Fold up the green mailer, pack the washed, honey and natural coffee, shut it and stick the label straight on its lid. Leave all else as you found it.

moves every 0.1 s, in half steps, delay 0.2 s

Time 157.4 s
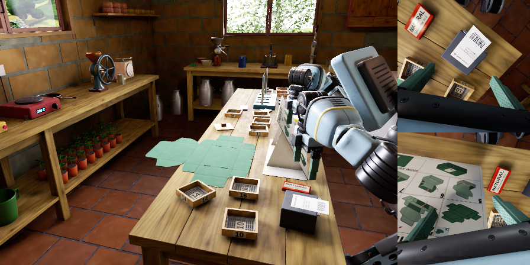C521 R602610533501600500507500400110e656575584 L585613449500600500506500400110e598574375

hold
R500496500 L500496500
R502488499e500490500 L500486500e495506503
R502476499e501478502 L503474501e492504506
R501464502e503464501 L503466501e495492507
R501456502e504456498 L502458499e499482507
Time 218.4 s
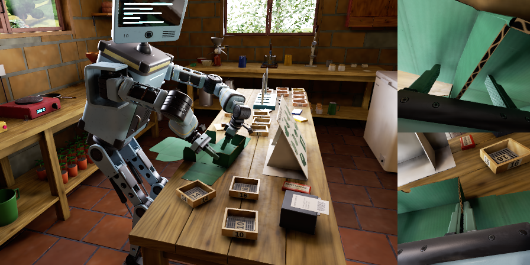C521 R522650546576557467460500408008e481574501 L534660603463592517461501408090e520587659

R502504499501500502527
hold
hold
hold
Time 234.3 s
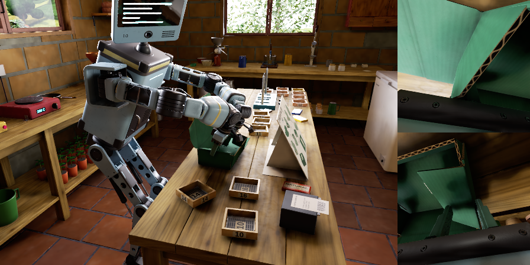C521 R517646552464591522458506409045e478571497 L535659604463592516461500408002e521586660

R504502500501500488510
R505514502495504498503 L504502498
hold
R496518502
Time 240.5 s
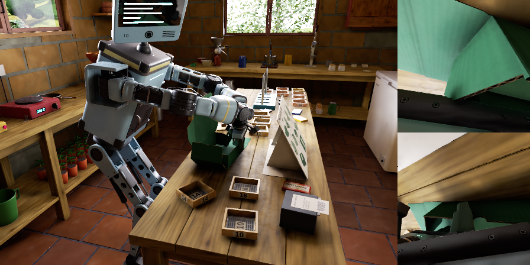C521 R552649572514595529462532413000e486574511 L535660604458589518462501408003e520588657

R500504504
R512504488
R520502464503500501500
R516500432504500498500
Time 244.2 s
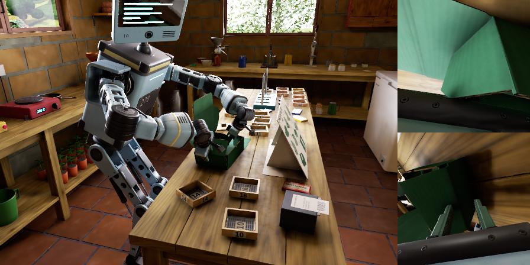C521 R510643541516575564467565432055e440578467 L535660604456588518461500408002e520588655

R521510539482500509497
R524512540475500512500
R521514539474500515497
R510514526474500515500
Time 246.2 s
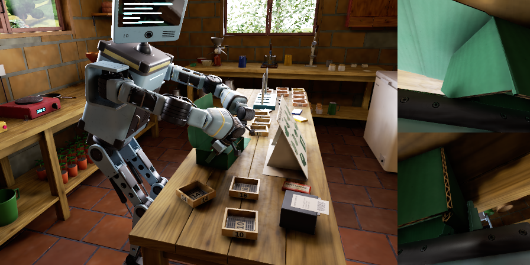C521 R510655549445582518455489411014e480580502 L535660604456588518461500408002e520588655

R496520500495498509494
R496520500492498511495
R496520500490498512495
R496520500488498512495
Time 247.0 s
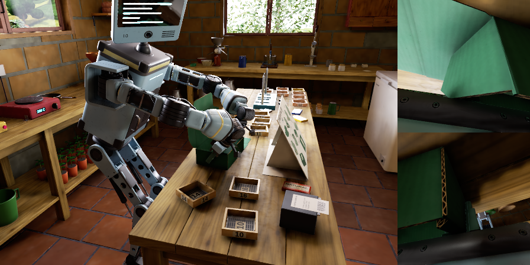C521 R510656549447582522455496411009e479580501 L535660604456588518461500408002e520588655

R496538500491496509508
R494540501494496510508
R494540501
R492540502
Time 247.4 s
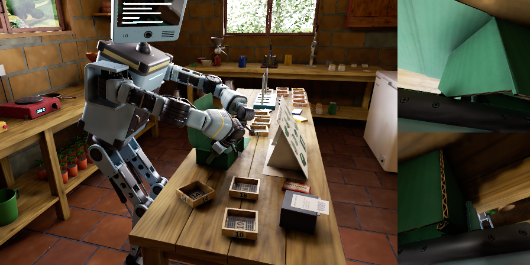C521 R510657549448583519454492411012e479580501 L535660604456588519463501407025e520588654

R492540502
R490540503
R490540503
hold
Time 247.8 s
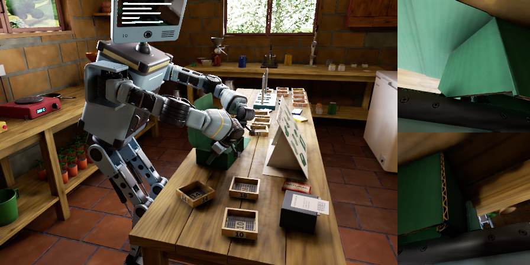C521 R510657549450584519454492411012e479580501 L535660604456588519463501407025e519588654

hold
L496508502500502504510
L498496501
L508480498499504498500
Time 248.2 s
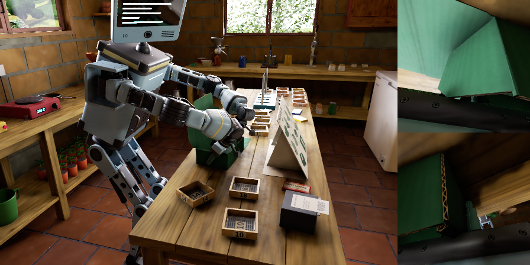C521 R511657549450585519454492411012e479580501 L535660604456588519462501407033e520588655

L523456493496504491500
L536432487489506483500e516446523
L544418490487508477500
R488532503 L552430519489506477500
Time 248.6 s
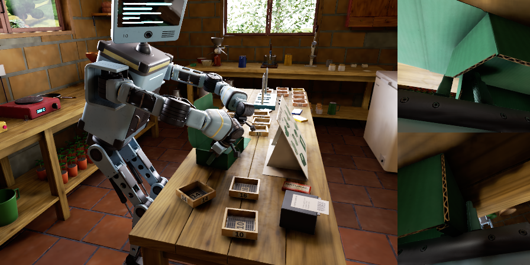C521 R511658549450585518454492411012e479580501 L538651602463591517459500409035e522582658

R488526503 L556456555490502480465
R488518503 L555478582492500484500
R488512503 L554492592493500486500e493482590
R489508505 L548510594493502486500e486490587
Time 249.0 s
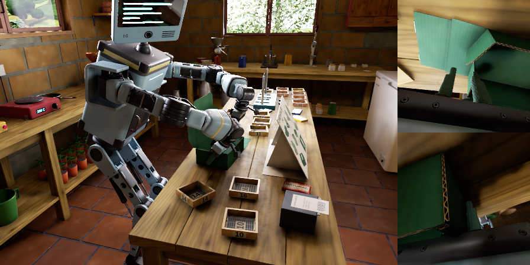C521 R511658549450585518454492411012e479580501 L548639612479597510457500410016e523574673

R489506505 L545524596493500486500e482500582
L539538594493500486500e478508578
L534548588493500486500
L523564562494500487500
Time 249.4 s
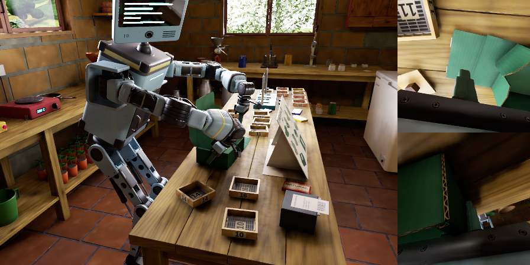C521 R511657549447583519455492411012e480580502 L558643632489599505457500410000e520573691

L513576536495500489500
L505570515496500491500
L502552504
L500540500501500497500
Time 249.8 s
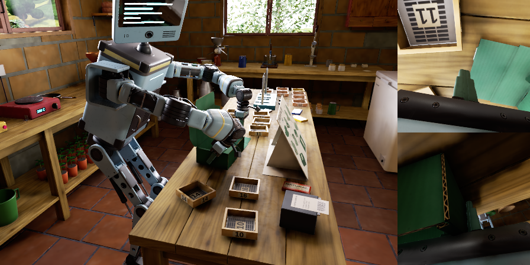C521 R511657549447583519455492411012e480580502 L561657641498600500457499410000e516579698

L499530498
L500516500
hold
L500512500
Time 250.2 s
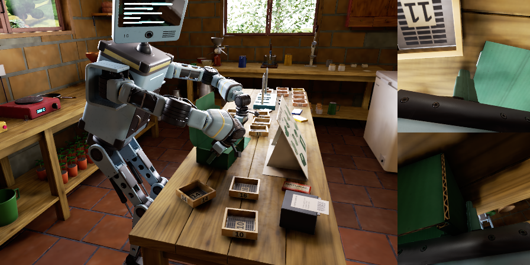C521 R511657549447583519455492411012e480580502 L561662641499600501457500410000e516582697

hold
L500508500
L500496500
L499478494
L497460462e509478487
L491454431e518476464
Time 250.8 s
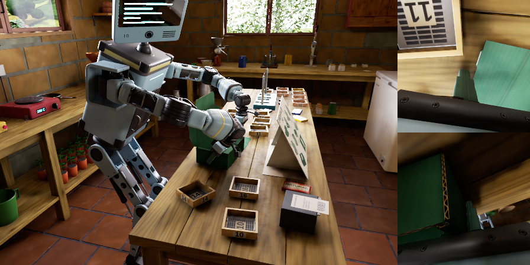C521 R511657549448583519455492411012e480580501 L561660641499600501457500410000e516581698

L484462412500500500500e520484450
L476474409e519492447
L470488410e517500443
L463496409e513506440
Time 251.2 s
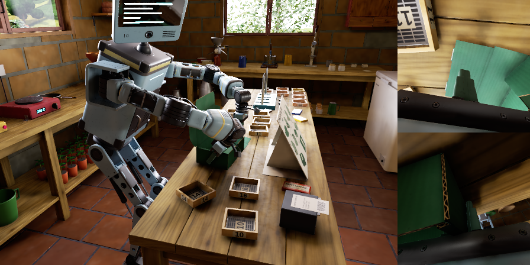C521 R511657549447583519455492411012e480580502 L558652624500600500457500410000e520577688

L463500409e510506437
L463502411e508506434
L466504416e506508435
L470502421e503506438
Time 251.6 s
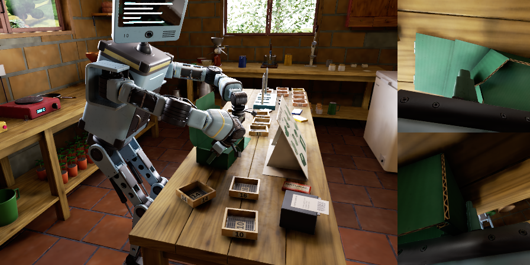C521 R511657549447583519455492411012e480580502 L550651605499600501457500410000e522578675

L478500437
L485500460
L497502499
L509502533
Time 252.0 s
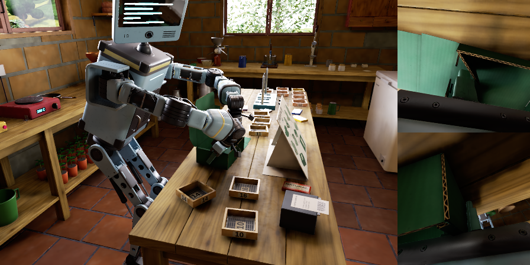C521 R511657549448583519455492411012e480580502 L544651592499600501457500410000e523579664

L521502566
L527504587
L528506593e493492577
L530508594e489492574
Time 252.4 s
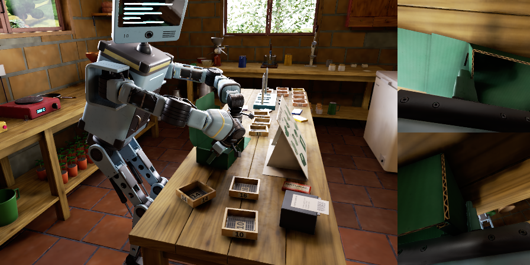C521 R511657550448583519455492411012e480580502 L547651603500600500457500410000e522579674

L532506589e486494567
L532508589e485496561
L534508588e483496557
L534510588e481498553
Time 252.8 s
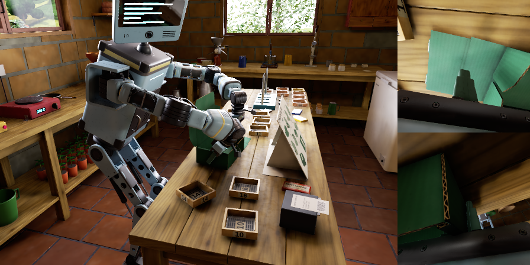C521 R511657549447583519455492411012e480580502 L554652623499600500457500410000e520578689

L530518579e483502544
L526528567e486506531
L516536541
L507536514
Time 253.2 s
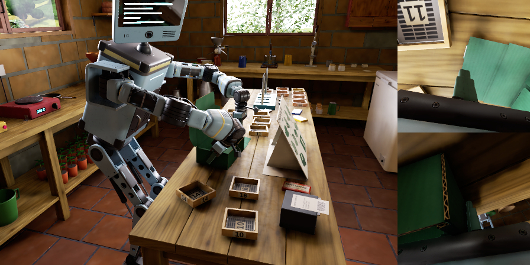C521 R511657550448583519455492411012e480580502 L560656640499600500457500410000e516578698

L500534500
L501526497
L500516500
hold
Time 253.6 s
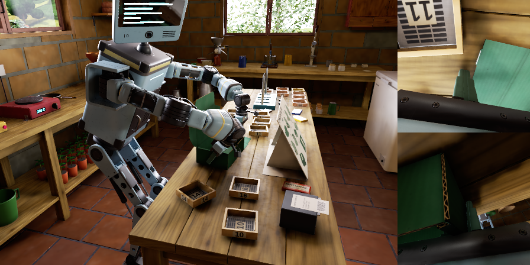C521 R511657550448583519455492411012e480580502 L561662641499600500457500410000e516581698

hold
L497510493501508502500
L496508487501516502500
L491508478
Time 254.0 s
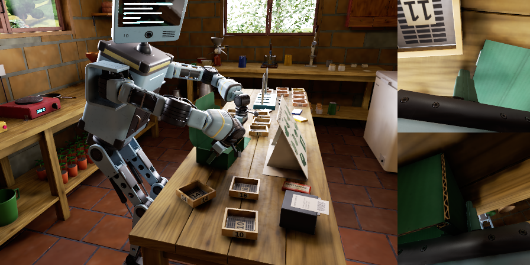C521 R511657550448583519455492411012e480580502 L561662641500600500455500411000e516581698

L490506474500506504500
L490502478505504515500
L493496486511502528500
L493490486512500534500
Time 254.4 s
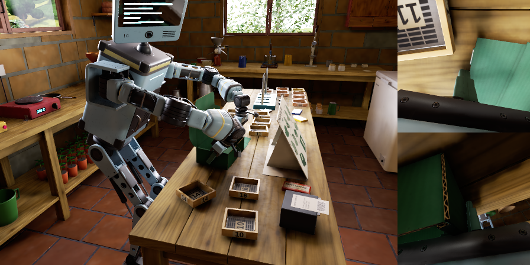C521 R511657550448583519455492411012e480580502 L560662639496600503451501413000e517581694

L494480483512498534500
L491468478504492522500
L489462472496484511500
L487462469485488505500e501484515
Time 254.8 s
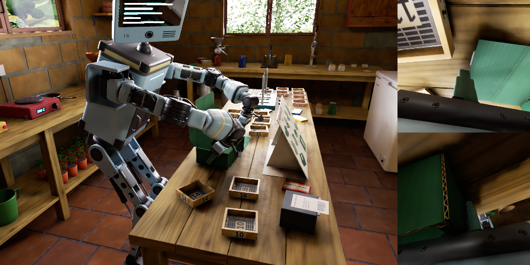C521 R511657549448583519455492411012e480580501 L559658638475596512453499412000e520582683

L486466462471498505500e496488529
L483474455461500501500e488498544
L483478451453496499500e481508556
L481486447449492496500e475516559
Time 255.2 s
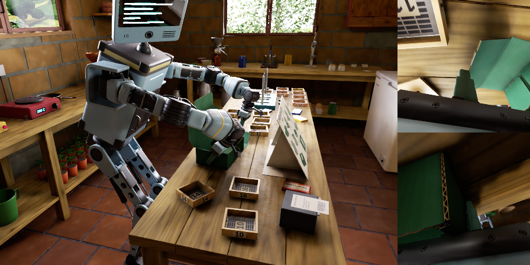C521 R510657549448583519455491411012e479580501 L557650634473596496458484411000e519579689

L482494458449490496500
L487510469453490499500
L490534478459492502500
L493548486471496505500
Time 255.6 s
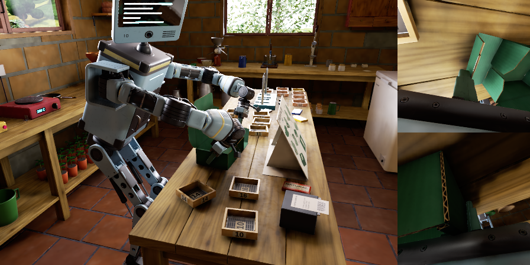C521 R510657549447583519455491411012e479580501 L553648625476589461462455419000e514584700

L496554491485498505500
L497548493493500503500
L497534493
L496512491
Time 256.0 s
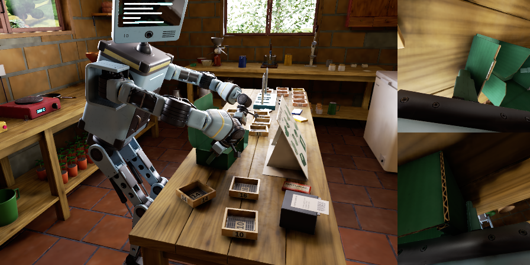C521 R510657549447583519455491411012e480580501 L553658624475582449465443426000e511592701

L497490490
L497472488e506480504
L494460483
L494454478502502504500
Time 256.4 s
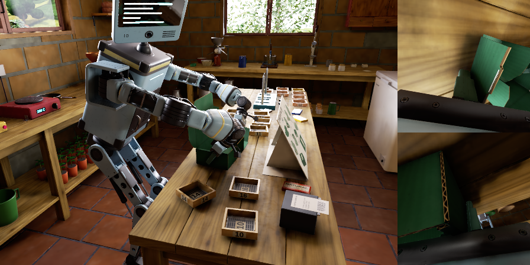C521 R510657549447583519455491411012e480580502 L551657622474582448465442426000e511591701

L490452471503506510500
L487454464502508513500
L485460460502508513515
L486472462499508512500
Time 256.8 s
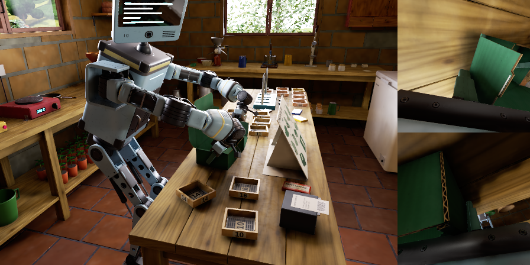C521 R510657549447583519455491411012e480580502 L549647616468581451465442426000e514587698

L488482466495506512535
L488492470491502509500
L485498469488500508529e502508490
L484500468491500504500
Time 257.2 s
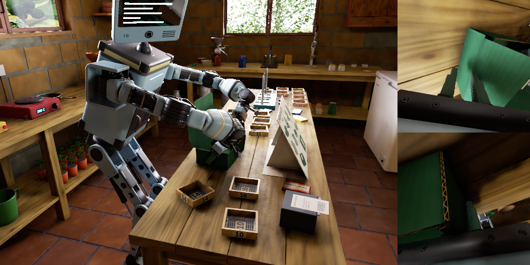C521 R510657549447583519455491411012e480580502 L546642609460577450467437430035e516588692

L485498465496500502519
L484502463507500497500
L483508461518500491497
L482512458523500489500
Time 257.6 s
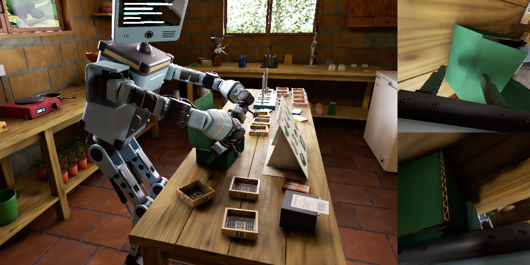C521 R510657549447583519455491411012e480580501 L542642602460576449468436431068e517588690

L483516460528502489497
L485516478531502490500e517474456
L488514495531502490497e515470462
L490516498533506495500
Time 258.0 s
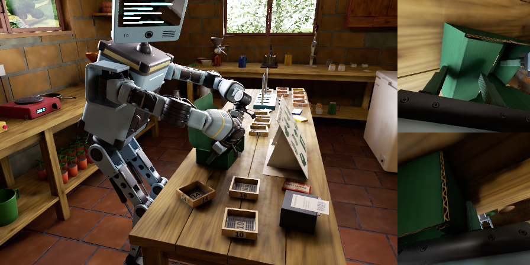C521 R510657549447583519455491411012e480580501 L539644595466587465463453420062e520584681

L495520498536506500492
L497526499538506504500
L497530499536506505490
L497532504535504508488
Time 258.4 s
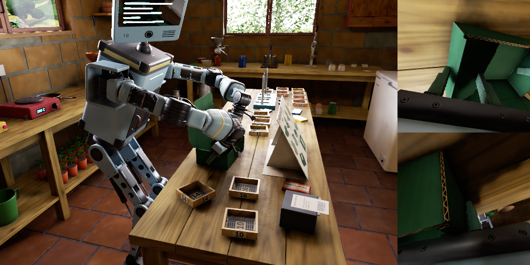C521 R510657549447583519455491411012e480580502 L538647596468594490459477412052e522580669

L493530503532504511490
L492524511530504512490
R492510502 L490520512529502515490
L492520515526500516500
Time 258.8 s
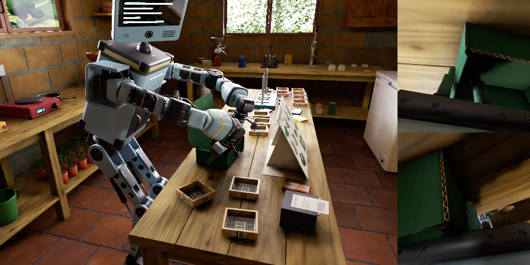C521 R510657549447583519455491411012e480580502 L538652599463592516457498410031e521581654

L489524514523500515494
L491528513520498515500
L493526508518498514490
L496520506513500509479
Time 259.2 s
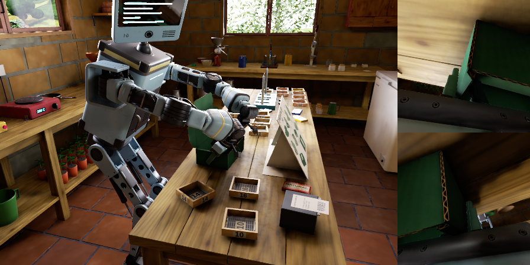C521 R510657549447583518455491411012e480580502 L537655602454584530457509410021e518585643

L495522503
L495522503
hold
hold
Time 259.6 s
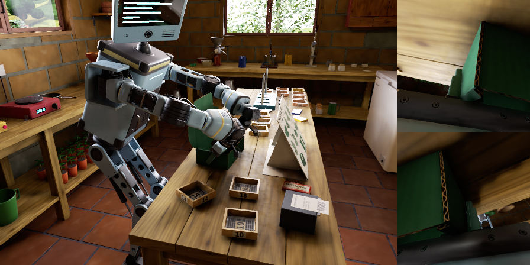C521 R510657549447583519455491411012e480580502 L538655602450582528458505409009e517586641

hold
R492510502497498512508 L495528504519502498508
L495534504
L495536504519504498508
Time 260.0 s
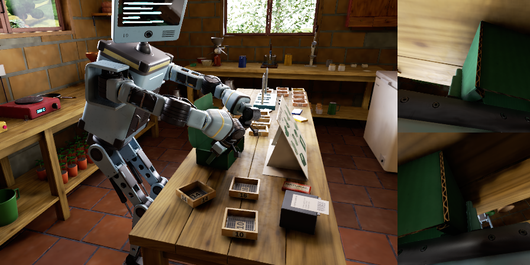C521 R510657549447583519455491411012e480580502 L538655602450582527458504409010e517586641

L493540503514504502508
L493540503512504503508
L491540504
L489538505515504508508
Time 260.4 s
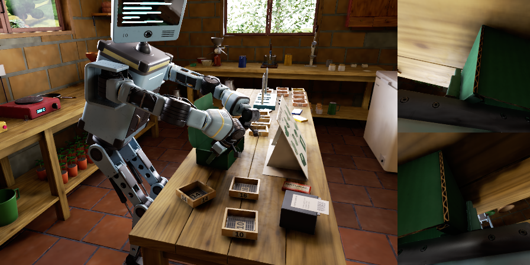C521 R510657549447583519455491411013e480580502 L538657602453584528459508409013e517587641

R505504497501500502500 L505504497501500502500
L505504497501500502500
hold
hold
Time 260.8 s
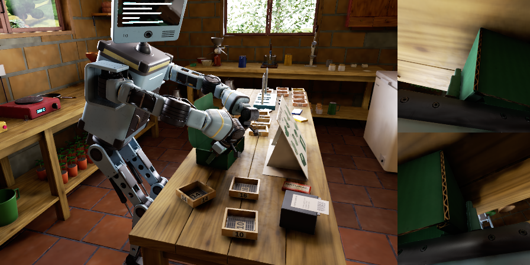C521 R511657549448583520455492411012e479580501 L540657601455585526459506409012e518586643

hold
hold
hold
hold
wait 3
